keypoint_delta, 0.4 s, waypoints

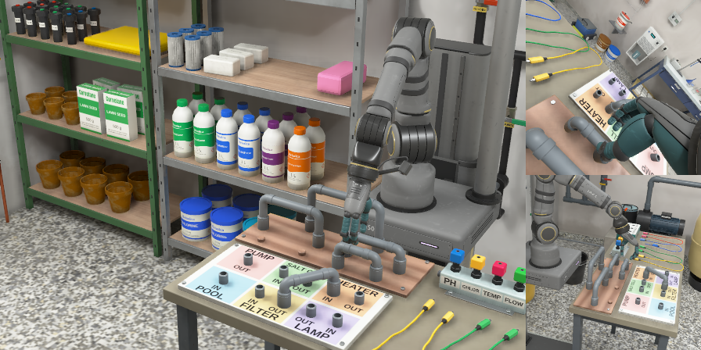R 198 786 1414, 9 99 14, -53 17 -83, 31, tips 13 18 105, 18 61 105, 3 61 105. Base. Camera 1752, 0 42 91, 100 0 0

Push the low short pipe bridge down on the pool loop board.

R500512501500501496503500505t500500500i500499500 B500500500
